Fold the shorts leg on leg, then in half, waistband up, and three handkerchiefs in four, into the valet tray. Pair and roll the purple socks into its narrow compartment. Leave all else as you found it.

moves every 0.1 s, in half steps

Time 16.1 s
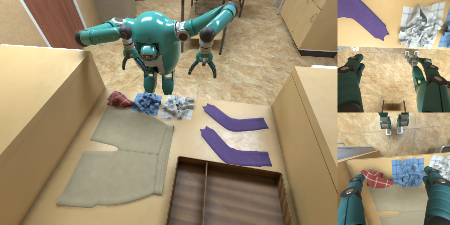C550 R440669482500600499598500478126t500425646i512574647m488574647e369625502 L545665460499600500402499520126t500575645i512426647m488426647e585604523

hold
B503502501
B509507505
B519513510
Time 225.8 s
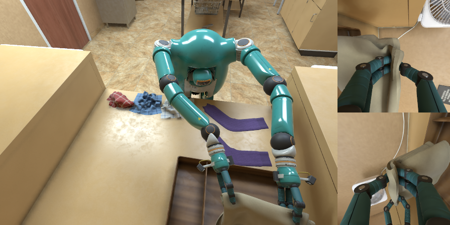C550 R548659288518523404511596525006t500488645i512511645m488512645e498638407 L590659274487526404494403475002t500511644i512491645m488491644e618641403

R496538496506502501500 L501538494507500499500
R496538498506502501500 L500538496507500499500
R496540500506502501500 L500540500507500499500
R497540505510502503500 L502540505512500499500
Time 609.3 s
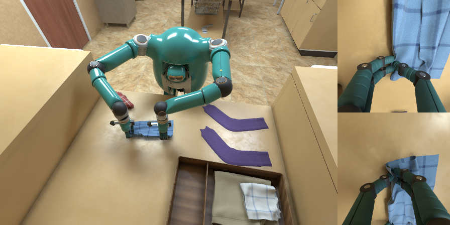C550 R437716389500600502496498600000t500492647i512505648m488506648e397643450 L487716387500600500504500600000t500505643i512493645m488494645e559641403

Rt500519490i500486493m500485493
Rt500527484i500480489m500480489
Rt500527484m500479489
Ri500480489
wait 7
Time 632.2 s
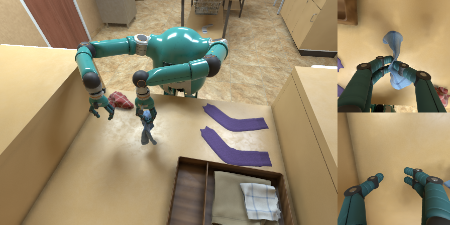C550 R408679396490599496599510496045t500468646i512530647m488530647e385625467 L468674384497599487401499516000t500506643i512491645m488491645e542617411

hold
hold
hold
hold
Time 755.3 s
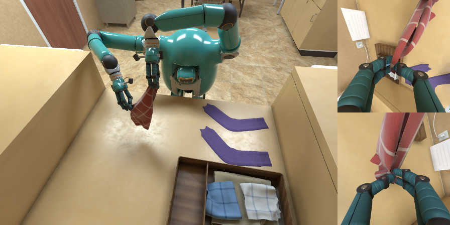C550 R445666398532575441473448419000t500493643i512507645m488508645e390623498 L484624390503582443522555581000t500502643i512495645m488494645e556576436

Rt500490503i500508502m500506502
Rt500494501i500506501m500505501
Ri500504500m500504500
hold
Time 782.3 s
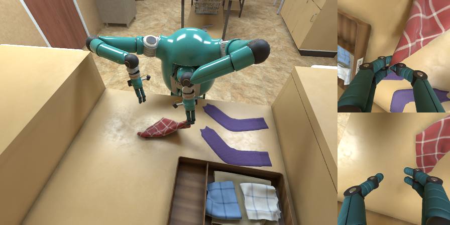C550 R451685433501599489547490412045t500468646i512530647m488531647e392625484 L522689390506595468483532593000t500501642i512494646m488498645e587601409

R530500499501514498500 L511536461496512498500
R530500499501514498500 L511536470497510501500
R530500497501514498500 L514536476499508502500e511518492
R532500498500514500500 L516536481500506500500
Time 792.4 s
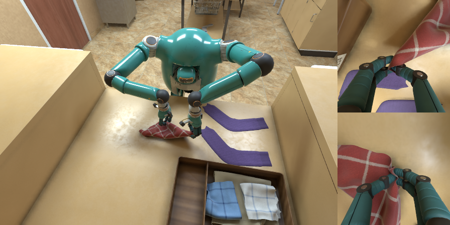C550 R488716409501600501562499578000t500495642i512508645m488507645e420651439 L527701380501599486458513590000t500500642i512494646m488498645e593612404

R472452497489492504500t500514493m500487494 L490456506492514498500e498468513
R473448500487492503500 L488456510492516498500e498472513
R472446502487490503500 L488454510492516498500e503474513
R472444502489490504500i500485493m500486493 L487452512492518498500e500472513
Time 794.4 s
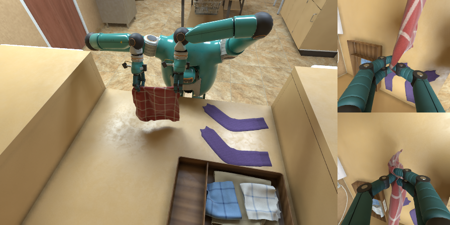C550 R456655421492593463524538589000t500495642i512508645m488507645e396616477 L508645407492592462513539591000t500500642i512494646m488497645e587580424

R479468541496496503500 L482470549496506498500
R481470542496496504500 L482470549496506498500
R481472542496496504500 L484476550496506498500
R483476538496496503500 L484478546
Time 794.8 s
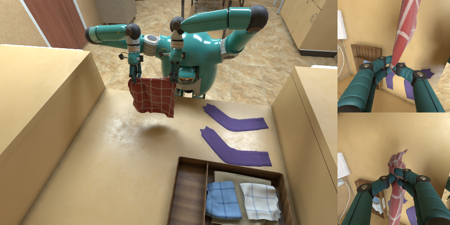C550 R451648430491591460520541589000t500495642i512508645m488507645e394614489 L504639418492591459518541589000t500500642i512494646m488497645e582576428

R490486524497498501500 L490486529498502499500
hold
L501502498
hold
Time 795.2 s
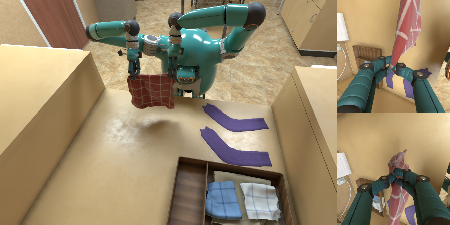C550 R450647433491591458519542588000t500495642i512508645m488507645e393613493 L503637422492591459519542589000t500500642i512494646m488497645e581575430

hold
hold
hold
hold
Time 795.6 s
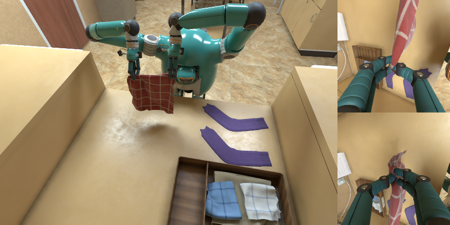C550 R450646433491591459519542589000t500495642i512508645m488507645e393613493 L503637422492591459519542589000t500500642i512494646m488497645e581575430

hold
hold
hold
hold
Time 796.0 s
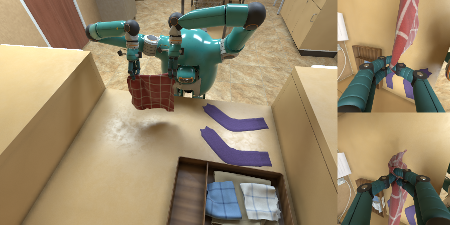C550 R450646433491591459519542589000t500495642i512508645m488507645e393613493 L503637422492591459519542589000t500500642i512494646m488497645e581575430

hold
hold
R497522505 L500522504
R497542510 L498542508
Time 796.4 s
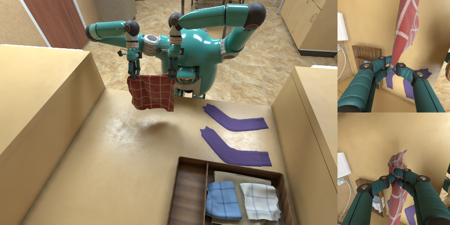C550 R450648433491591459519542589000t500495642i512508645m488507645e393614494 L503639422492591459519542589000t500500642i512494646m488497645e580575430

R496542507e495520506 L496542507
R497528501e488536487 L496528503
R502520496501496503500e490558448 L496522498
R504518496502494505500e497598404 L499520497
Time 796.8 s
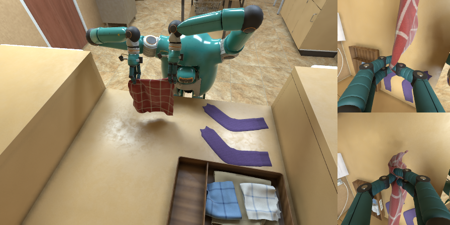C550 R450655434491591458518543589000t500495642i512508645m488507645e391621491 L502646423492591459519542589000t500500642i512494646m488497645e578577428

R497520496500500500500e505646384 L497522496
R485530490498506495500e510640422 L494532486
R481546479e508600471 L489548474
R486552470e505566494 L488554467
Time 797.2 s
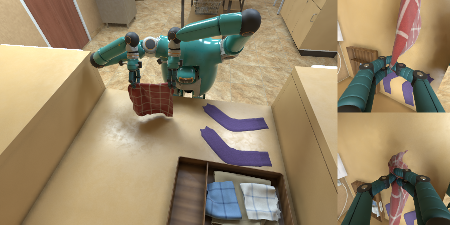C550 R448662432492591459520542589000t500495642i512508645m488507645e392648476 L501653420492591459519542589000t500500642i512494646m488497645e576580425

R488552467e498538513 L488554462
R489552463499500502500e489508530 L488554458497502501500
R488548462496500503500e485484537 L487552455
R486544461495500502500e487482534 L486548453496500503500
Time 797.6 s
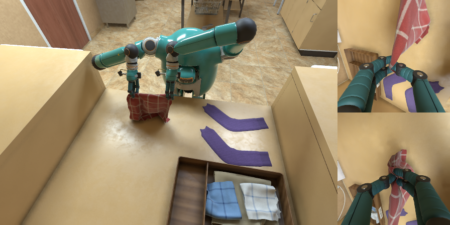C550 R445673424491590458519543588000t500495642i512508645m488507645e391651480 L498664411491590458519543588000t500500642i512494646m488497645e572585420

R485546459e493504519 L485552450497500501500
R485542454496500500500 L484550447496500500500
R486542453 L485550445
R486544453 L485550445497500501500
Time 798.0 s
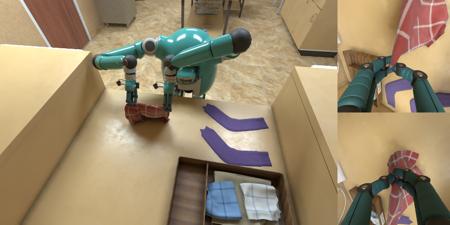C550 R442682415490589456519545587000t500495642i512508645m488507645e390654482 L495676400491589456519545587000t500500642i512495646m488497645e568593415

R488542453496498500500 L486550444496500503500
R490542453 L486550444
R490544454496500500500 L488548444496500500500
R490546454495502502500 L489550447496500500500
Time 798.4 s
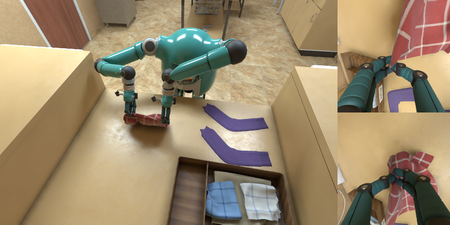C550 R439692404491588454519547586000t500495642i512508645m488507645e392660480 L492686388491588454518547587000t500500642i512495646m488497645e565602410

R489546456495500502500 L490552448495502502500i500516492
R491546455495500502500 L490552448495502502500
R492546458495500502500 L490550450495500502500
R492542458496500500500 L490548450495500502500
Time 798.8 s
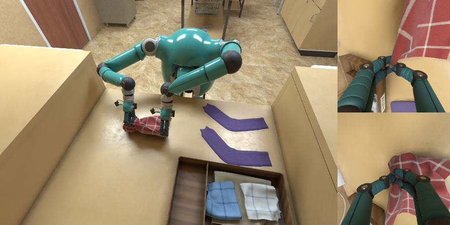C550 R437702395489587451518550585000t500495642i512508645m488507645e394667477 L490697376490587451518550585000t500500642i512495646m488497645e562611407

R490538457496500500500 L490546450495500502500
R490532454495500502500 L490540448495500502500
R491528455495500502500 L490534450495500502500e482532495
R490522453494500499500 L490528450
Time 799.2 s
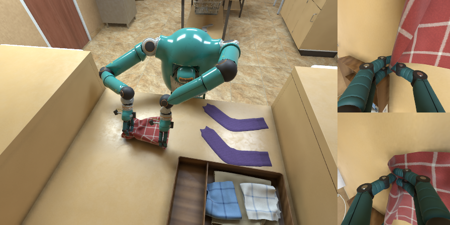C550 R435709385489585449518553583000t500495642i512508645m488507645e397671474 L487706365489585448518553583000t500500642i512495646m488497645e558619405

R489520452496500500500 L488524449496500500500
R490516450495500502500 L490522448496500500500
R491512451495500502500 L490518450495502502500
R494508468 L495510466
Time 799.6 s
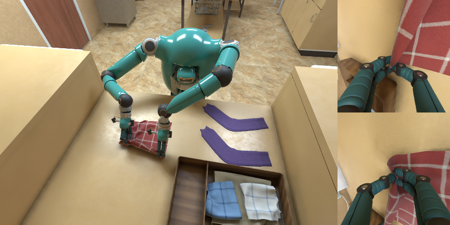C550 R433713375488583446517555582000t500495642i512508645m488507645e401674469 L485711354489584446518555582000t500500642i512495646m488497645e555627404

L497502487
hold
hold
hold
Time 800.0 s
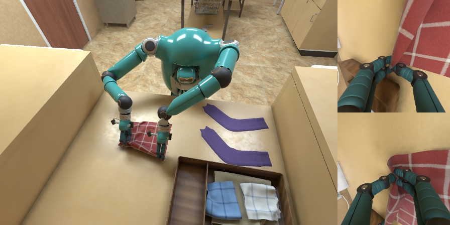C550 R433713373488583446517556581000t500495642i512508645m488507645e401674468 L484711353488583446518556581000t500500642i512495646m488497645e555628404

hold
R499498497
R500496496t500509495i500489495m500490495 L500500500
R500494496t500497500i500500499m500501499
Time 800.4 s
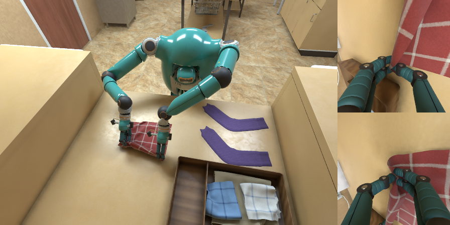C550 R433713372488583445517556581000t500495642i512508645m488507645e401674468 L485711353488583446518556581000t500500642i512495646m488497645e555628404

R500496496t500490503i500506501m500507501
R497496496t500483504i500513502m500514502
R497496496t500488503i500509502m500509502
R498494495t500489501i500511501m500511501
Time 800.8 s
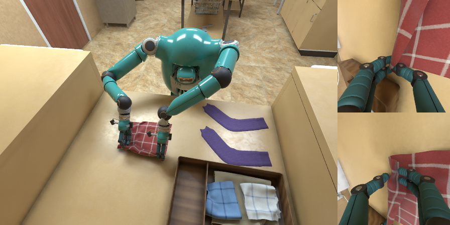C550 R432712372488583445517556581019t500481645i512517647m488517646e401673467 L484711353488583446518556581000t500500642i512495646m488497645e555628404

R500492496500502500500t500496500i500504500m500504500
R498482495505508494500t500494500i500507500m500507500
R494470495511514488500m500504500
R492466494514518485500
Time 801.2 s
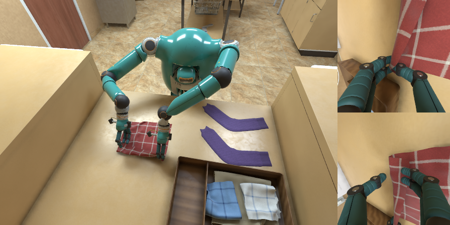C550 R431707371490586451526550582033t500474645i512524647m488524647e402671464 L484711353488583446518556581000t500500642i512495646m488497645e555628404

R493468496516522486500
R494468499515526488500
R493470501514528489500
R492476503515530492500e520490470
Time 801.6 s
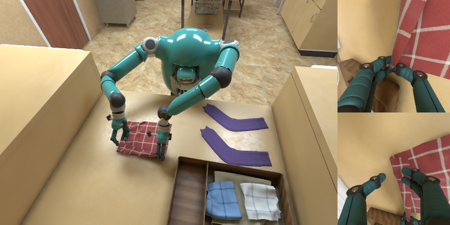C550 R429701371489592463546538580034t500474645i512525647m488525647e405667458 L485711353488583446518556581000t500500642i512495646m488497645e555628404

R492478503514532494500
R492480503513530493500
R493484505513528493500
R493488505513528493500
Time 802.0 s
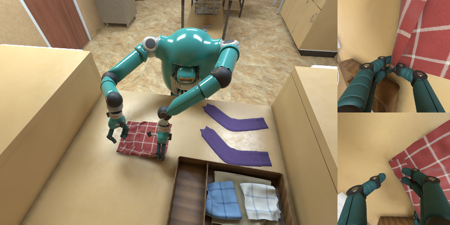C550 R428697372487596474565527571034t500474645i512525647m488525647e408665453 L485711353488583446518556581000t500500642i512495646m488497645e555628404

R493492505512524495500
R496496504506514496500
hold
hold
hold
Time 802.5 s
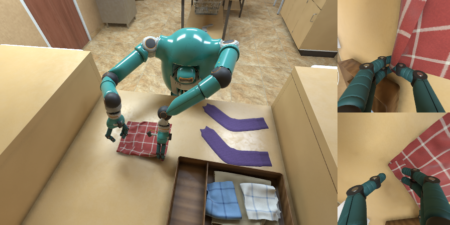C550 R427696373487597479572523565034t500474645i512525647m488525647e410664451 L484711353488583446518556581000t500500642i512495646m488497645e555628404

L499500497t500487492i500514493m500511494
L498502495t500496497i500507496m500504497
L498502495t500511502i500494500m500492501
L500502496t500511503i500495501
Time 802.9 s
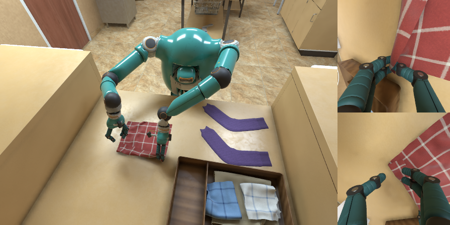C550 R427696373487597479572523566034t500474645i512525647m488525647e410664451 L484712352488583446518556581000t500502642i512494645m488497644e555628404

L498500495t500520504i500486501m500483502
L498500495t500511503i500493501m500491502
L498502495t500511501i500490500m500489501
L499502493t500503500i500496500m500496500
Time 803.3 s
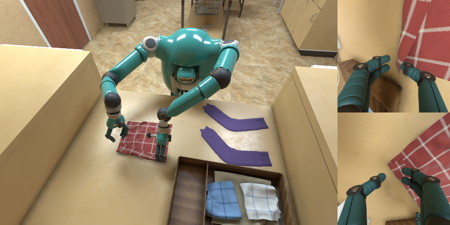C550 R427696373487597479572523566034t500474645i512525647m488525647e410664451 L484712351488583446518556581019t500519646i512483647m488483647e554629404

L495502484497500501500t500507500i500492500m500492500
L490502475493498501500i500494500
L489504472493500501500
L489502472493500501500
